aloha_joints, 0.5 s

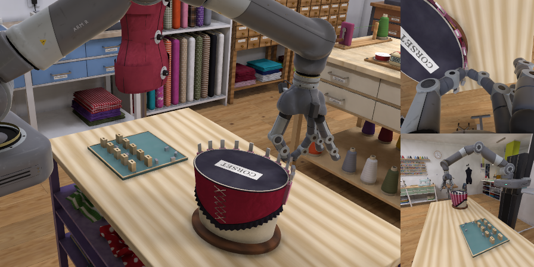R joints 25 51 -8 64 -16 81 -31, 655 -332 1012, -5 3 -100, 90 -43 -6, 2, tips 0 -15 175, 30 100 175, 0 10 177, -30 108 171. Torso joints 820. Base. Camera -201 -898 1520, 63 65 -42, 73 -68 4
[0.435, 0.891, -0.140, 1.122, -0.285, 1.414, -0.534, 0.01, 0.000, -0.015, 0.175, 0.030, 0.100, 0.175, 0.000, 0.010, 0.177, -0.030, 0.108, 0.171, 0.820, 0.000, 0.000, 0.000]

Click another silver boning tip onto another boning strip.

[0.435, 0.904, -0.138, 1.132, -0.274, 1.385, -0.524, 0.00, 0.000, 0.001, 0.168, 0.030, 0.099, 0.175, 0.000, -0.014, 0.165, -0.030, 0.108, 0.170, 0.820, 0.000, 0.000, 0.000]
